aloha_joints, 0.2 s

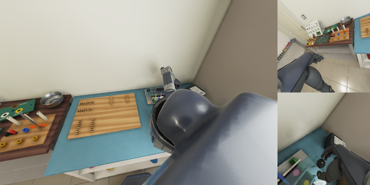R joints 74 55 -26 42 -14 -79 69, 258 -786 89, -1 0 -100, -55 -84 0, 43, tips 15 18 125, 24 76 126, 6 76 125, -10 40 66, -21 39 59. L joints 93 77 -44 115 85 -101 14, 354 393 374, 0 0 -100, -100 0 0, 96, tips 15 12 123, 21 -106 124, 4 -106 125, -13 -107 122, -28 -104 102. Torso joints 577. Base. Head -52 44. Camera 83 -65 692, 44 -57 -70, -79 -62 0
[1.620, 1.336, -0.769, 2.009, 1.490, -1.771, 0.236, 1.00, 0.015, 0.012, 0.123, 0.021, -0.106, 0.124, 0.004, -0.106, 0.125, -0.013, -0.107, 0.122, -0.028, -0.104, 0.102, 1.284, 0.952, -0.447, 0.735, -0.242, -1.383, 1.196, 0.44, 0.015, 0.018, 0.125, 0.024, 0.076, 0.126, 0.006, 0.076, 0.125, -0.010, 0.040, 0.066, -0.021, 0.039, 0.059, 0.577, 0.000, 0.000, 0.000, -0.906, 0.769]

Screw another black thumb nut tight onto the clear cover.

[1.620, 1.336, -0.769, 2.009, 1.490, -1.771, 0.236, 1.00, 0.015, 0.012, 0.123, 0.021, -0.106, 0.124, 0.004, -0.106, 0.125, -0.013, -0.107, 0.122, -0.028, -0.104, 0.102, 1.288, 0.948, -0.444, 0.743, -0.238, -1.380, 1.195, 0.45, 0.016, 0.017, 0.124, 0.024, 0.076, 0.126, 0.006, 0.076, 0.126, -0.010, 0.040, 0.066, -0.021, 0.039, 0.060, 0.577, 0.000, 0.000, 0.000, -0.905, 0.769]
